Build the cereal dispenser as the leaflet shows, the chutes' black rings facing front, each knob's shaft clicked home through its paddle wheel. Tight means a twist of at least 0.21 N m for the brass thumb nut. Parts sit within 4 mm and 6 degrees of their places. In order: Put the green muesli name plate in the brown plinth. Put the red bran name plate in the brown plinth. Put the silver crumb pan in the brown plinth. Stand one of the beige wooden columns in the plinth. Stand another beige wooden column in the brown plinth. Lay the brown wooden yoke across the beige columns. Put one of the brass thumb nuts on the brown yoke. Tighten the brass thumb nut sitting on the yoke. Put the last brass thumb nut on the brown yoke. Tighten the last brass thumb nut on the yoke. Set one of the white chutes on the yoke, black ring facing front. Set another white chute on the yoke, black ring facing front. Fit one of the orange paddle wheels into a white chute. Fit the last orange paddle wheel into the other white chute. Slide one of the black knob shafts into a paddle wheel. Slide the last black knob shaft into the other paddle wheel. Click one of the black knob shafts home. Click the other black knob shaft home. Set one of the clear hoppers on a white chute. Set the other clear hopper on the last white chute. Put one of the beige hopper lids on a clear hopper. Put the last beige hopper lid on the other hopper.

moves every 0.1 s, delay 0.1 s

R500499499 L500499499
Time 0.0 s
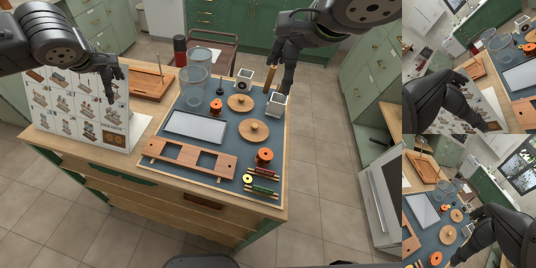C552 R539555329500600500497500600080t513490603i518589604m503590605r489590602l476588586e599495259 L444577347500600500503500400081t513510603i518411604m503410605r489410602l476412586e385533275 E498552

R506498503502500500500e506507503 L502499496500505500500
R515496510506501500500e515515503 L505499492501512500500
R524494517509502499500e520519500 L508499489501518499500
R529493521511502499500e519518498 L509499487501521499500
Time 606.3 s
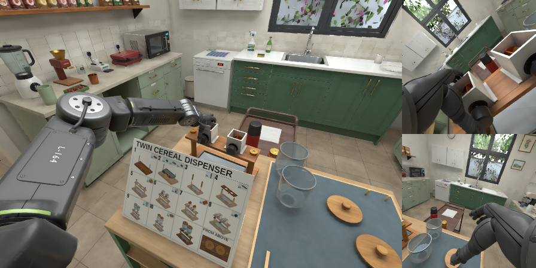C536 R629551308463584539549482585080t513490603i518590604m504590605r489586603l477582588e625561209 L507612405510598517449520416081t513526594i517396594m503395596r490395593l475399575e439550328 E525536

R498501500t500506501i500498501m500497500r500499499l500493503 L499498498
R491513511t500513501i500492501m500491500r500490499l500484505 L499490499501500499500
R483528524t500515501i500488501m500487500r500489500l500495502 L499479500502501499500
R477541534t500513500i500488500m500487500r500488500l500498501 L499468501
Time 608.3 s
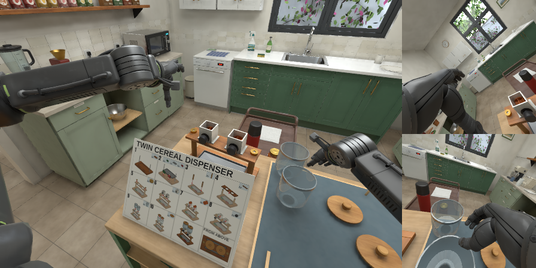C536 R596614362476593529577500564028t512519605i518559605m503560605r489560602l476562592e600581259 L480552379513586549477550417081t513526594i517396594m503395596r490395593l475399575e401538305 E525536

hold
L501498497500500500500
L501499498
hold
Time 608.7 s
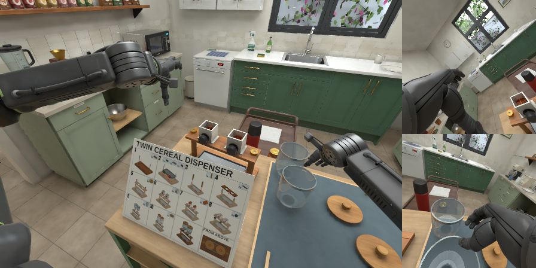C536 R595615363477593529578500563028t512519605i518559605m503560605r489560602l476562592e599582260 L480551379513586549477551417081t513526594i517396594m503395596r490395593l475399575e400538305 E525536

hold
hold
R502499499 L502499498
L502499498
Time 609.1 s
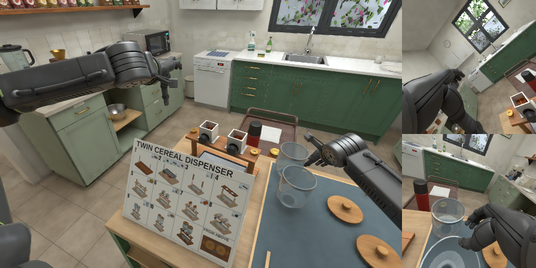C536 R595615363477593529578500563028t512519605i518559605m503560605r489560602l476562592e599581260 L480551379513586549477551417081t513526594i517396594m503395596r490395593l475399575e401538305 E525536

hold
R500499498
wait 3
R501512498
R501524498500500501500
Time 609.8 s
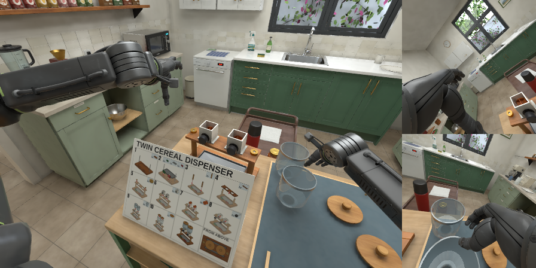C536 R596615363477593529578500563028t512519605i518559605m503560605r489560602l476562592e599582260 L480551379513586549477551417081t513526594i517396594m503395596r490395593l475399575e401538305 E525536

R501532498
R500532498
R500526498
R500520498
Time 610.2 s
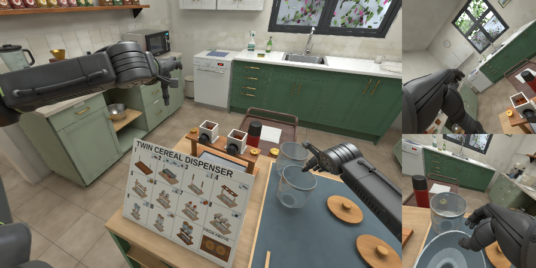C536 R596624363476593529578501563028t512519605i518559605m503560605r489560602l476562592e597586259 L480551379513586549477551417081t513526594i517396594m503395596r490395593l475399575e401538305 E525536

R500512498
hold
hold
hold
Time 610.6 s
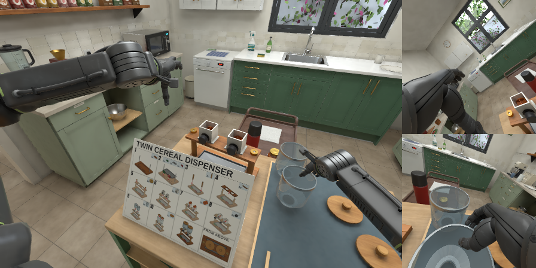C536 R596628363476593529578501563028t512519605i518559605m503560605r489560602l476562592e596587259 L480551379513586549477551417081t513526594i517396594m503395596r490395593l475399575e401538305 E525536

hold
Rt500504500i500498500m500498500r500497500l501497500
Rt500506500i500496500m500495500r500495500l501495500
Rt500506500i500496500r500495500l500495500
Rt500505500i500496500m500495500r500495500l500495500
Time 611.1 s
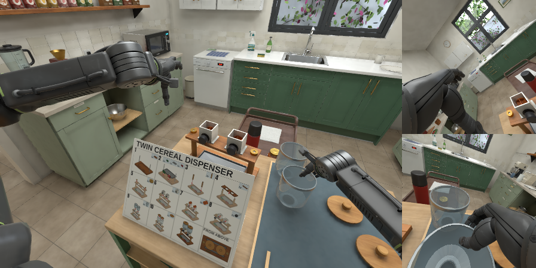C536 R596629363476593529578501563021t512523605i518556605m503557605r489557602l477558592e596587259 L480551379513586549477551417081t513526594i517396594m503395596r490395593l475399575e401538305 E525536

Rt500505500i500496500m500495500r500495500l500495500
Rt500505500i500496500m500495500r500495500l500495500
Rt500505500i500496500m500495500r500495500l500494500
Rt500505500i500496500m500495500r500495500l500494500
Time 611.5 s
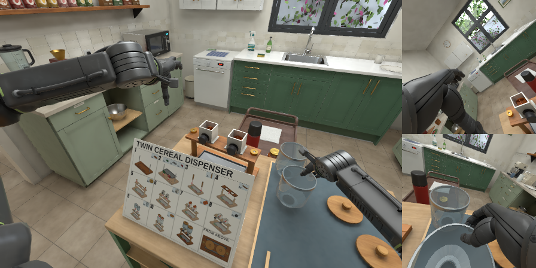C536 R596628363476593529578501563009t513529605i518552605m503551605r489551602l477552592e596587259 L480551379513586549477551417081t513526594i517396594m503395596r490395593l475399575e401538305 E525536

Rt500505500i500496500m500495500r500495500l500494500
Rt500505500i500495500m500495500r500494500l500495500
Rt500501500i500495500m500497500
Ri500495500m500500499
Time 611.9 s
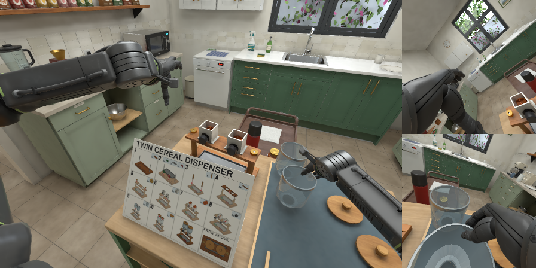C536 R596628363476593529578501563001t512533605i518547605m503546606r489544603l476545592e596587259 L480551379513586549477551417081t513526594i517396594m503395596r490395593l475399575e401538305 E525536

Rt501510497i500497499m500497499r500496500l501497500
Rt503524490i499492496m501494497
Rt505534481i499486492m501491495r501495498
Rt505535479i499482490m501490494
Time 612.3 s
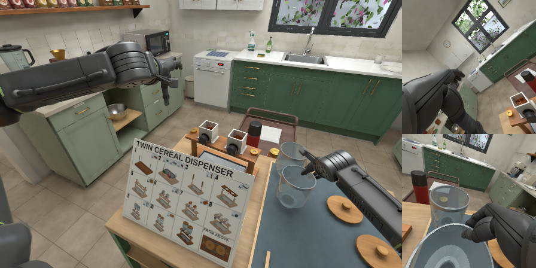C536 R596629363476593529578501563000t513535605i517546606m504545605r489541603l477542592e596587259 L480551379513586549477551417081t513526594i517396594m503395596r490395593l475399575e401538305 E525536

Rt504533480i500480490
R501496498t504532481m500491496r501497499
R502484497
R506470497500502500500e507486501
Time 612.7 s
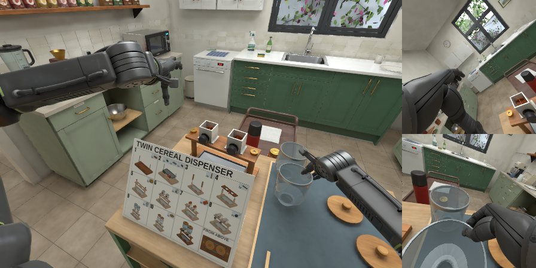C536 R596628363476593529578501563000t514536604i518546605m504545605r490539602l477542592e596587259 L480551379513586549477551417081t513526594i517396594m503395596r490395593l475399575e401538305 E525536

R515455494500507501500e511479501
R526445490500511502500e514475500
R534439487499515503500e514472499
R538438485499516503500e513470500
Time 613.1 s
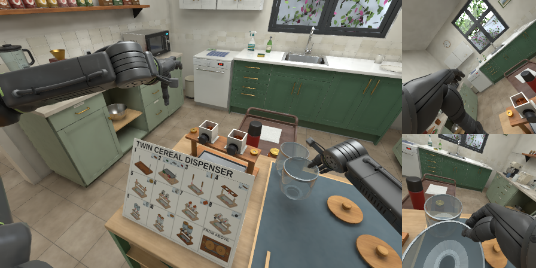C536 R601615361478593531582501557000t514536604i518546605m504544605r490539602l477542592e601580258 L480551379513586549477551417081t513526594i517396594m503395596r490395593l475399575e401538305 E525536

R539437485499517503500e512464501
R539437485499517503500e512456501
R539437486499517503500e511448500
R539438486499517503500e508444500
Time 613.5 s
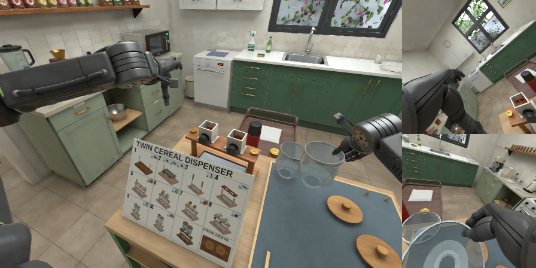C536 R613595357481592534591505541000t514536605i518546605m504544605r490539602l477542592e605568258 L480551379513586549477551417081t513526594i517396594m503395596r490395593l475399575e401538305 E525536

R539437485499517503500e503441501
R539437485498517503500t502533480i498481490r500496498e496441503
R539437485499517503500e490443506
R538440485499517503500e484447508
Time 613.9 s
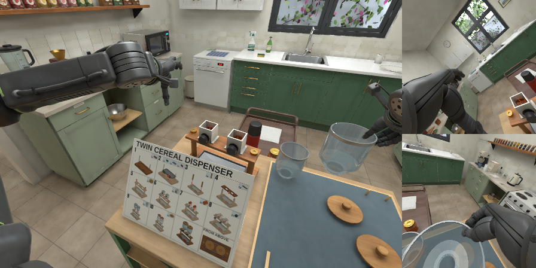C536 R626576354484592535597508523000t514536604i518546605m504544605r490538602l477542592e606549258 L480551379513586549477551417081t513526594i517396594m503395596r490395593l475399575e401538305 E525536

R527455488500513502500t502533481r501499499e485461507
R516473492e489479506
R506488495500503500500
Rr501495497
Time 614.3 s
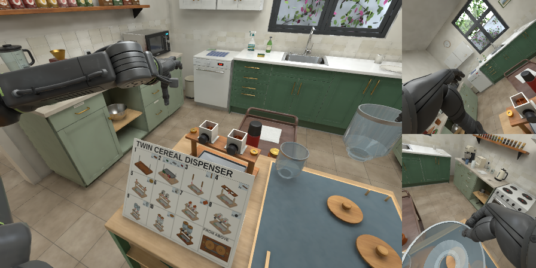C536 R634563351487592537599510510000t513536605i518546605m504544605r490539602l477542592e603539259 L480551379513586549477551417081t513526594i517396594m503395596r490395593l475399575e401537305 E525536

hold
hold
hold
hold
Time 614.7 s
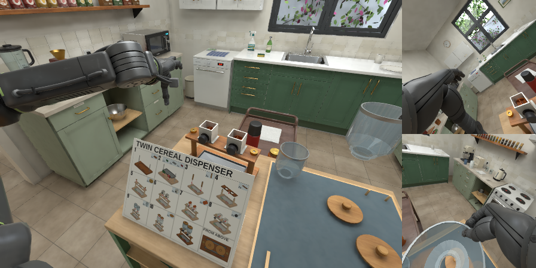C536 R634562351487592537599510510000t513536605i518546605m504544605r490538601l477542592e603539259 L480551379513586549477551417081t513526594i517396594m503395596r490395593l475399575e401537305 E525536

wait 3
B500501503
B501505513
B503512528
B504518542
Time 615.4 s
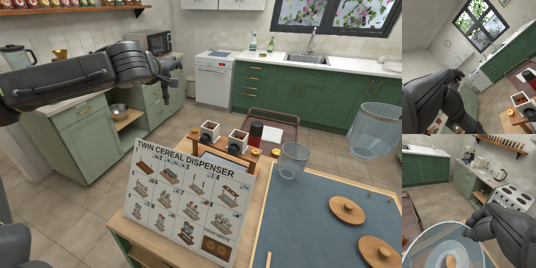C536 R634563351487592537599510510000t513536605i518546605m504544605r490538601l477542592e600539262 L480551379513586549477551417081t513526594i517396594m503395596r490395593l475399575e397537305 E525536

B505522553
R493498501 B506525562
B506528568
B506530571
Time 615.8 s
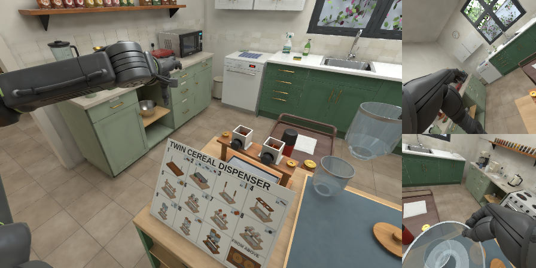C536 R634562351487592536599510510000t513536605i518546605m504544605r490538601l477542592e600539262 L480551379513586549477550417081t513526594i517396594m503395596r490395593l475399575e397537303 E525536

Rt501532481r501495497 B506530571
B505528569
B505525562
B504522553
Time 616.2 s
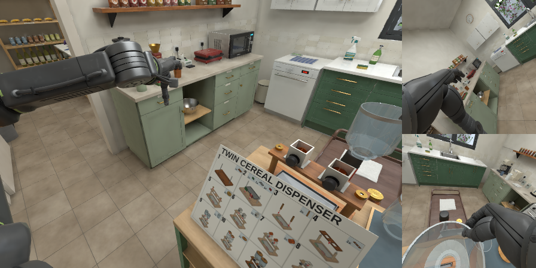C536 R634562350487592536599510510000t513536605i518546605m504544605r489538601l477542592e601539261 L480551378513586549477551417081t513526594i517396594m503395596r490395593l475399575e398538303 E525536

B504517541
B503511528
B501505514
hold
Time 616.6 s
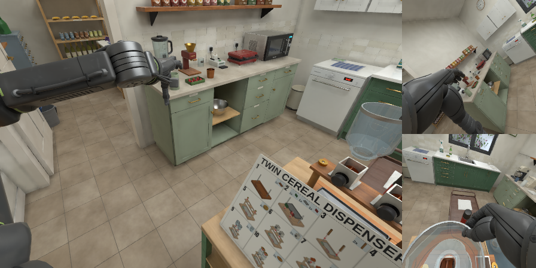C536 R635562350487592536599510510000t513536605i518546605m504544605r489538601l477542592e604539258 L481551378514586549477551417081t513526594i517396594m503395596r490395593l475399575e402537304 E525536

hold
hold
hold
hold
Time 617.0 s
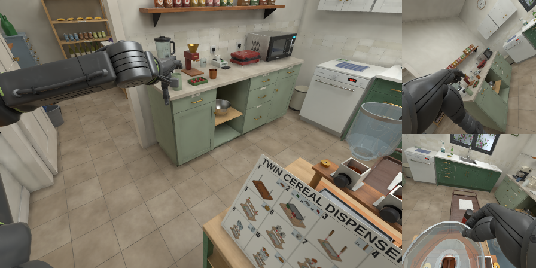C536 R634562351487592537599510510000t513536605i518546605m504544605r489538601l477542592e602539259 L480551379513586549477551417081t513526594i517396594m503395596r490395593l475399575e400538305 E525536

hold
hold
hold
hold
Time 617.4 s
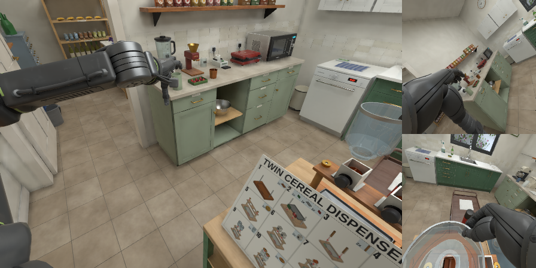C536 R634562351487592537599510510000t513536605i518546605m504544605r489538601l477542592e603539258 L480551379513586549477551417081t513526594i517396594m503395596r490395593l475399575e401537305 E525536

E489500
E463500
E430500
E399500
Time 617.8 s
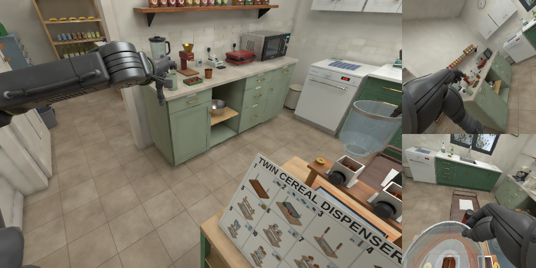C536 R623562362484592535598510518000t513536605i518546605m504544605r489538601l477542592e600539267 L467551377509586550484551415081t513526594i517396594m503395596r490395593l475399575e394537296 E520536

E380500
E375500
E386500
E413500
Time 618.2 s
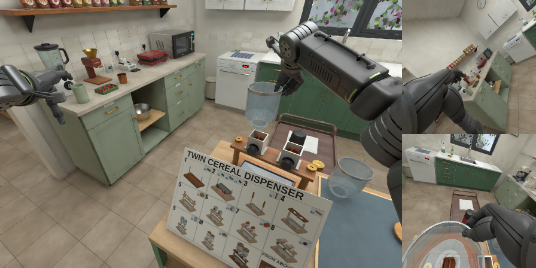C536 R542562405469592523577510563000t513536605i518546605m504544605r489538601l477542592e567539311 L399551343484586548527551418081t513526594i517396594m503395596r490395593l475399575e373537237 E491536

E448500
hold
R501499498
hold
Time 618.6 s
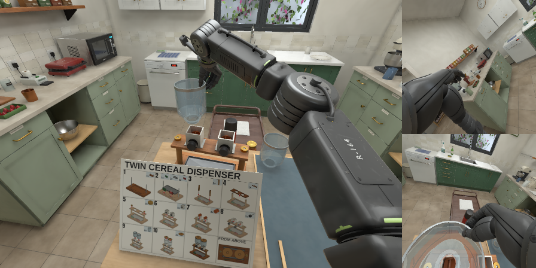C536 R499562410464592515560510579000t513536605i518546605m504544605r489538601l477542592e545539325 L374551316473586543546551427081t513526594i517396594m503395596r490395593l475399575e374537207 E477536

Rt500532481
hold
hold
R503505498501494502500
R505511498501489503500e519505501
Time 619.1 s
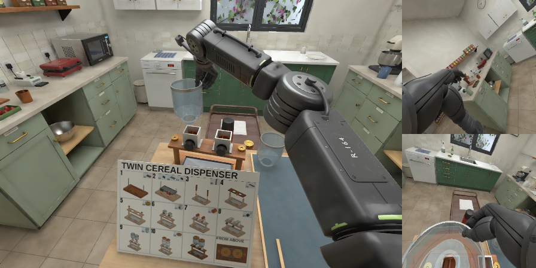C536 R498563410464592515558510580000t513536605i518546605m504544605r489538601l477542592e546540325 L374551315473586543546551427081t513526594i517396594m503395596r490395593l475399575e375537207 E477536

R508516499502484504500e527508501
R509517499502484505500
R507513499502488504500
R505507498
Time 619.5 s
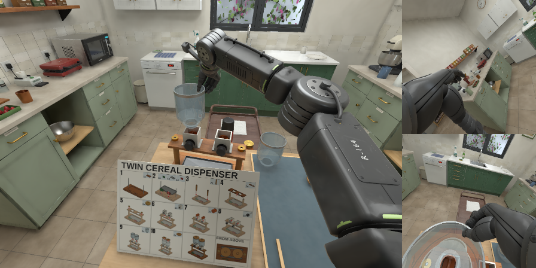C536 R500568410458590511544510589000t513536605i518546605m504544605r489538601l477542592e554542325 L373551315473586543546551427081t513526594i517396594m503395596r490395593l475399575e374537207 E477536

R502502498500497501500
hold
hold
hold
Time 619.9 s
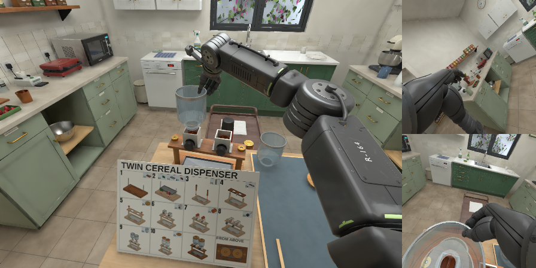C536 R500569410457590510542510590000t513536605i518546605m504544605r489538601l477542592e556543325 L373551315473586543546551427081t513526594i517396594m503395596r490395593l475399575e375537207 E477536

hold
R501501498
R501504498
R500506497
R500507497499500501500
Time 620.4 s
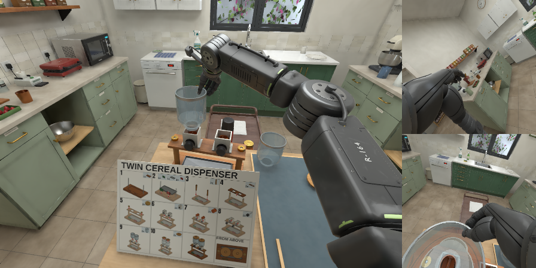C536 R500570410457590510542510590000t513536605i518546605m504544605r489538601l477542592e556543325 L373551315473586543546551427081t513526594i517396594m503395596r490395593l475399575e374537207 E477536

R500507498
R501506498
R501506498
R501506498
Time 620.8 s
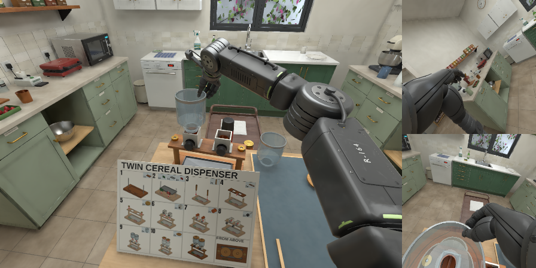C536 R500572410457590509542511590000t513536605i518546605m504544605r489538601l477542592e556545325 L373551315473586543546551427081t513526594i517396594m503395596r490395593l475399575e374537207 E477536

R501507498
R501507498
R501507499
R501505499
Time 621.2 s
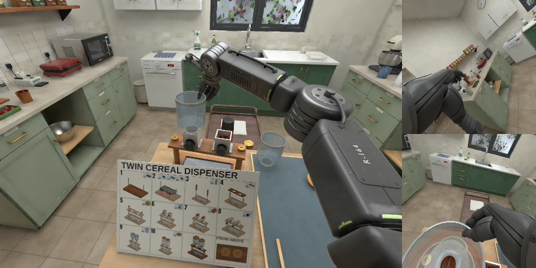C536 R500575410457590509542511590000t513536605i518546605m504544605r489538601l477542592e557546325 L373551315473586543546551427081t513526594i517396594m503395596r490395593l475399575e374537207 E477536

hold
hold
Rt500530483i499482491r502495497
R501500498t499516494i499491497m500496498r501498499
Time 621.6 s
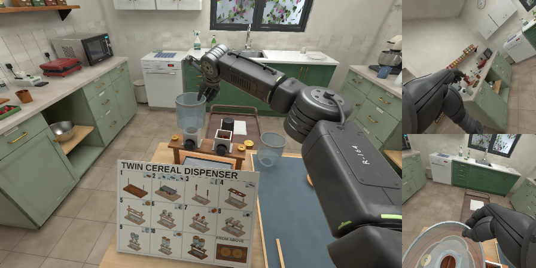C536 R500575410456590509542511590000t513536605i517546605m504544605r490538601l477542592e557546325 L373551315473586543546551427081t513526594i517396594m503395596r490395593l475399575e374537207 E477536

Rt500499500i501500500m500501500r499500500
R501500498500500500500i501501500r499501500l500501500
Rt500499500i501502500m500502500r500502500l500502500
Rt500499499i500502500m500502500r500503500l500503500
